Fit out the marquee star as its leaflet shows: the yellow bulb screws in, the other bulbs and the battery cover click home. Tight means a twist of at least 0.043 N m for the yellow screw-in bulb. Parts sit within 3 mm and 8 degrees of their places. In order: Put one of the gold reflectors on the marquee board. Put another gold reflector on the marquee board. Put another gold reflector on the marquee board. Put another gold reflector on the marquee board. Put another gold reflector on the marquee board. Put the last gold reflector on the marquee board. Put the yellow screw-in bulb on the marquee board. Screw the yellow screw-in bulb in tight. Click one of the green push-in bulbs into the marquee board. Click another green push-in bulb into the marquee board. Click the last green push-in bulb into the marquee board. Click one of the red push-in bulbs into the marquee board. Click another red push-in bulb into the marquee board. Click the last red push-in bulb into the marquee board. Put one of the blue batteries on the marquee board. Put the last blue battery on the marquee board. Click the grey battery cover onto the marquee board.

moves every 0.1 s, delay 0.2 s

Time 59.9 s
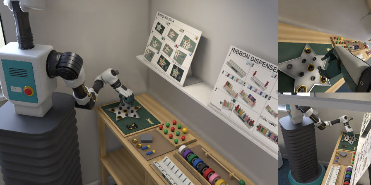C529 R483765690500600500598500481025t515519624i515575626m506543574r490540566l478539560e430716620

R505502468500465500500
R506503462500459500500
R507502459500454500500
R508502457500452499500
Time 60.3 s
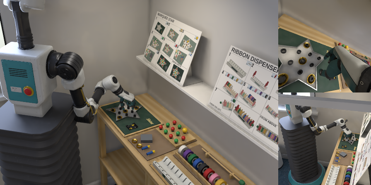C529 R485766679500600500598500522025t515519624i515575626m506543574r490540566l478539560e431725601

R508502457500452499500
R507503458500452500500
R506503458500451501500
R506503459499453501500
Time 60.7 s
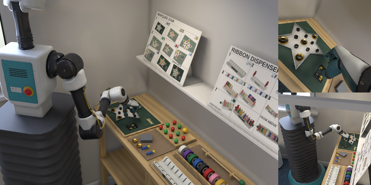C529 R489768662501600500564499577025t515519624i515575626m506543574r490540566l478539560e444728571

R506503460499455501500
R506502465500459501500
R506502470500464501500
R506502472500467501500
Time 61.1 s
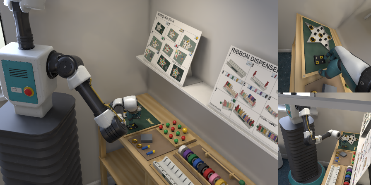C529 R491769645501600500505500600025t515519624i515575626m506543574r490540566l478539560e473708546

R507502474499470501500
R507502475499472500500
R507502475499473500500
R507503475499472500500
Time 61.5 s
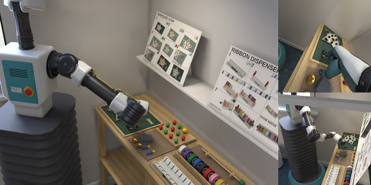C529 R493771634500600500462500592025t515519624i515575626m506543574r490540566l478539560e492684543

R507503475499470500500
R505505480500473500500
R503507488500478500500
R501507495499487501500
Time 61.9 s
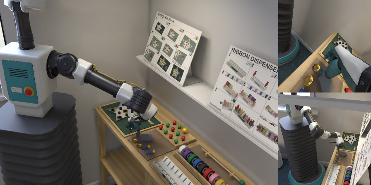C529 R495772624501600500429500571025t515519624i515575626m506543574r490540566l478539560e499673549

hold
hold
hold
R500499501500500499500
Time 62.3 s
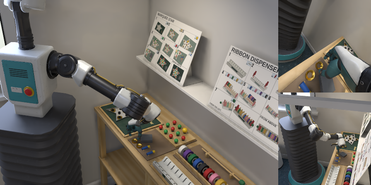C529 R496775622500600500419500559025t515519624i515575626m506543574r490540566l478539560e497680549

hold
R500500500
R500502499
R500506499
R500509500
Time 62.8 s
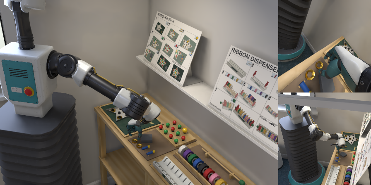C529 R496775622500600500419500559025t515519624i515575626m506543574r490540566l478539560e496680549

R499510501
R499509500
R499507501
R499506500
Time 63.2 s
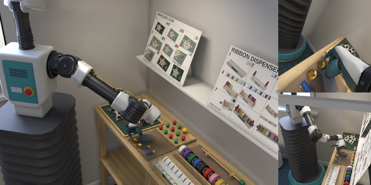C529 R496779622500600500419500559025t515519624i515575626m506543574r490540566l478539560e494685548

R499504501
hold
hold
Rt500503500i500498500
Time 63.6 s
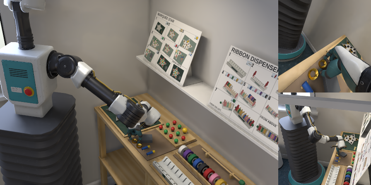C529 R496781622500600501419500559025t515519624i515575625m506543574r490540566l478539560e491689549

Rt500505500i500490500
Rt500505500
Rt500505500i500494500
Rt500504500i500492499
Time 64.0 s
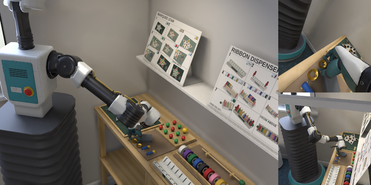C529 R496781622500600501419499559021t515522624i515573626m506543574r490540566l478539560e491690549

Rt500504500
Rt500504500
Rt500503499i501492498m500500499l500500499
Rt500507498i502488497m500500497r500500497l501500497
hold
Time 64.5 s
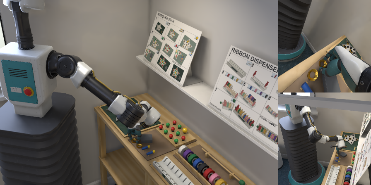C529 R496781622500600501419499558016t515527625i514571626m506543574r490540566l478539560e491690549

Rm500500497r500500497l501501497
Rm500500497r500500497l501501497
Rt501507498m500500497r500500497
Rm500500497r500500497l500500498
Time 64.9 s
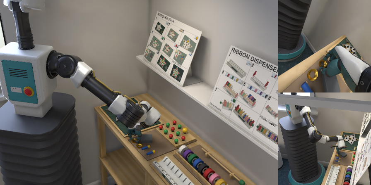C529 R496781622500600501419499559015t515527624i515570625m506543571r490540563l479539556e491690549

R500499499m500500497r500500497l500500498
R500494499
R500488501m500500497r500501498l500501498
R499478506
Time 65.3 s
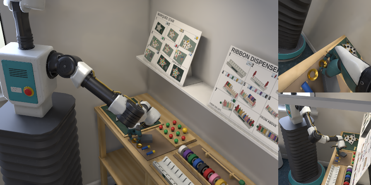C529 R496781622500600501419500559015t515526624i515569625m506543567r490540559l479540553e491690549

R498475516
R498481535500501500500t501509498i501491498m500501498r499501499l500501499
R499490553500503500500
R498497563500504500500
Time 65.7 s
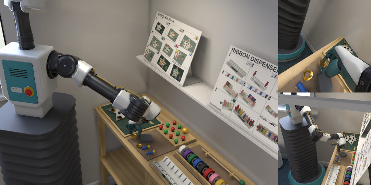C529 R496774626501600500419500559015t515526624i515568625m506543564r490541558l479541552e495683549

R498498567499503500500m500501499r500501499
R498499567499503500500
R498499567500503499500
R498499563500503499500
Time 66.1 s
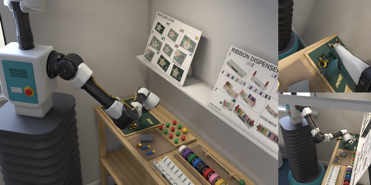C529 R496773650500600500422500562016t515526624i515568625m506545563r490542557l478542551e485703565

R498498558500503499500
R498499548
R498500537501502499500
R499503524
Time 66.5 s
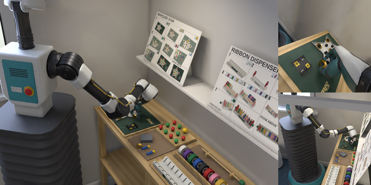C529 R496773674499600499424500565016t515526624i515568625m506545562r490542556l478542551e474711593

R499504513
hold
hold
R499498499
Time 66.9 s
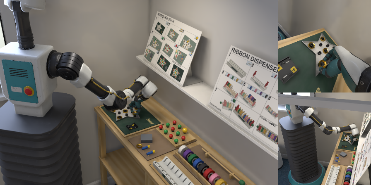C529 R495775684500600500425500566016t515526624i515568625m506545562r490542556l478542551e470709607

hold
hold
R498501500
R498504499
R498506499500501500500
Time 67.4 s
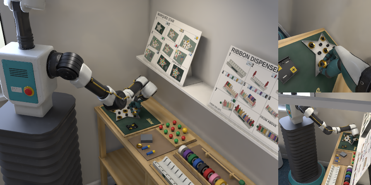C529 R495775684500600500425500566016t515526624i515568625m506545562r490542556l478542551e470709607

R499507499
R499507499
R499507498t501507499i501492499r500501499
R499506498t500503500i500497500r500501500
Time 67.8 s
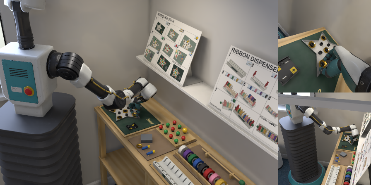C529 R495777684500600500426500567016t515526624i515568625m506545562r490542556l478542551e469709608

Rt500499500i500501500r500499500
Rt500498500i500503500r500499500
Rt500498500i500504500
hold
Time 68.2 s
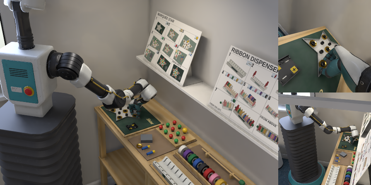C529 R495780684500600500426500567017t515525624i515568625m506545562r490542556l478542551e469708610

Ri500502500
hold
hold
Ri500502500
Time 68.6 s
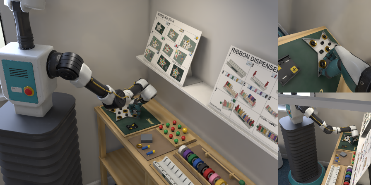C529 R495780684500600500426500567020t515523624i515571625m506545562r490541556l478542551e469708610

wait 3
R499494499
R499490499
R499485499t500499500m500499503r500499502l500499501
R499482497t500497500i500502500m500498507r500499506l500499503
R500478489500497500500t500496500m500499508r500499505l501497504
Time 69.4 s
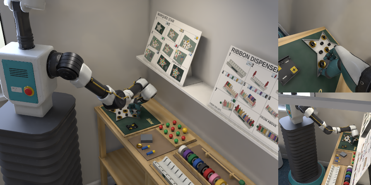C529 R495778684500600500426500567021t515523624i515573625m506545562r490541556l478542551e469709609

R501478477500494500500m500499507l501499505
R503484457500489500500m500500505r500500502
R505493439499484500500r500500502l500500503
R507498427499480500500r500500502
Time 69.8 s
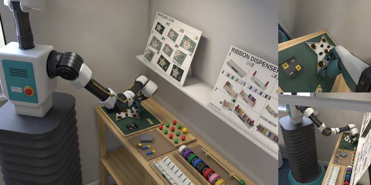C529 R496770678500600500422500563025t515519624i515575625m506543571r490540562l479539556e472710602

R507498424500479501500m500500501r500500502l500500502
R507498423500478501500r500500502
R507498425499479501500r500500502
R507499426499479501500
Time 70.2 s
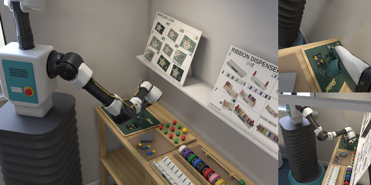C529 R499770650501600500408501540025t515519624i515575625m506543574r490540564l479539559e482707578

R506499429499480501500
R505501439500482501500
R505505451500485500500
R504510471500490500500
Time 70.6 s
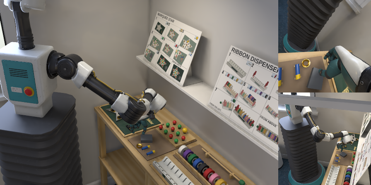C529 R501770621501600500401501513025t515519624i515575625m506543574r490540566l479539559e493691558

R501513487499493500500
R499510497
hold
hold
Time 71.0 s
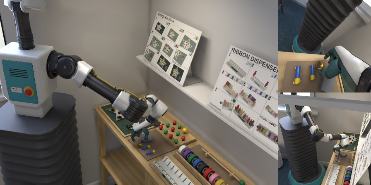C529 R503774611500600500400500500025t515519624i515575625m506543574r490540566l479539559e495686553

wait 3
R500498501
hold
hold
R499499501
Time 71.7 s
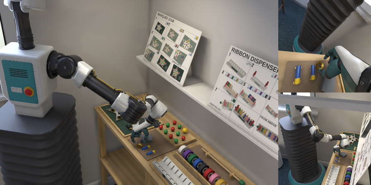C529 R503775611501600500400501500025t515519624i515575625m506543574r490540566l479539559e494688554

hold
hold
R499503501
R499507501500500501500
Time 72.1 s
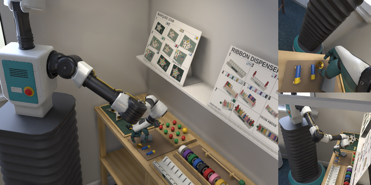C529 R503775611501600500400501500025t515519624i515575625m506543574r490540566l479539559e494688554

R498510501
R499511500
R499510501
R499509500
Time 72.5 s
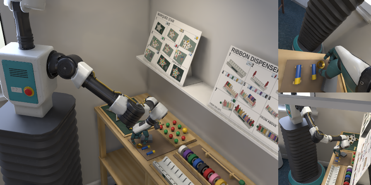C529 R503778611499600500400499500025t515519624i515575625m506543574r490540566l479539559e492692555

hold
R498501500
hold
Rt500506500i500494500
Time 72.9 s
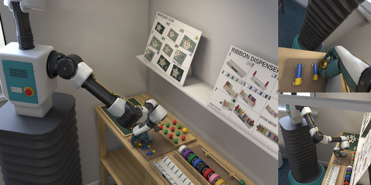C529 R503781611500600500400500500025t515519624i515575625m506543574r490540566l479539559e489696556

Rt500502500i500499500
Rt500506499i501495499m500500499r500500499l500500499
Rt500510498i501491498m500500497r500500497l501500497
hold
Rm500500497r500500497
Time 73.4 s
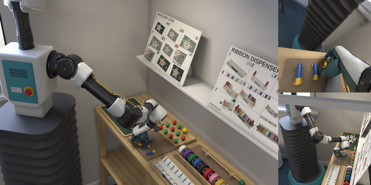C529 R503781611500600500400500500024t515519624i515573625m506543574r490540566l479539559e489696556

Rt501504500i501493500m500500497r500500497l500500498
Rm500500497l500500498
Rt501505499i501493499m500500497r500500497l500500498
Rt500507499i501492498m500500497r500500497l500501498
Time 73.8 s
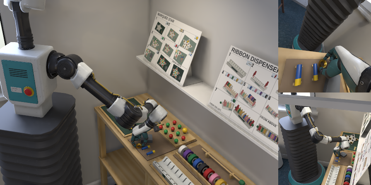C529 R502782611499600500400499500016t515526623i515570625m506543570r490540562l479539556e489696556

R500497500m500500497l500501498
R500492500m500500497r500501498l500501498
R499484503i501492499m500501498l500501498
R497476508500501500500m500501498
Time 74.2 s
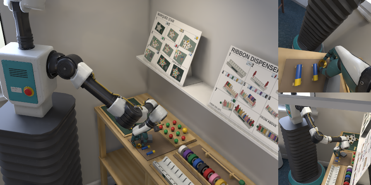C529 R503781611499600500400499500015t515526624i515569625m507543566r490540558l479540553e489696556

R494476521501506500500m500501499r499501499l500501499
R489484538500514500500
R485493555500520500500
R483497565500524500500m500501499r500502499
